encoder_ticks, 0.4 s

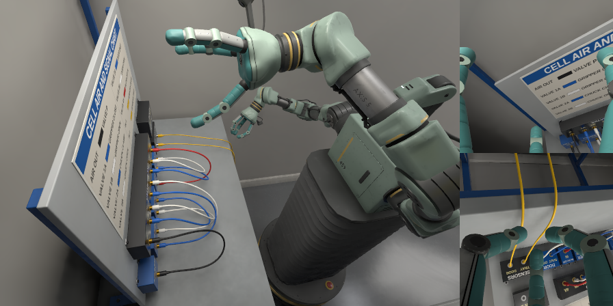R joints -21 51 38 119 106 -88 -39, 395 -450 915, 63 34 -69, 16 82 55, 26, tips 0 -21 147, 18 10 146, -18 11 147. L joints 139 11 -95 67 -138 81 -51, 655 40 1536, 98 0 -17, 0 -100 0, 142, tips 0 82 147, 71 -41 147, -71 -41 147. Torso joints 361. Base. Camera 675 392 1732, -20 -64 -74, -97 21 8
1813,2623,2484,3400,3256,1049,1600,26,0,-21,147,18,10,146,-18,11,147,3628,2169,962,2805,472,2972,1467,142,0,82,147,71,-41,147,-71,-41,147,361,0,0,2048

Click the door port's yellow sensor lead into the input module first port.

1782,2574,2473,3236,3344,1044,1573,26,0,-21,147,17,10,147,-17,10,147,3628,2169,962,2803,473,2972,1465,142,0,82,147,71,-41,147,-71,-41,147,360,0,0,2048
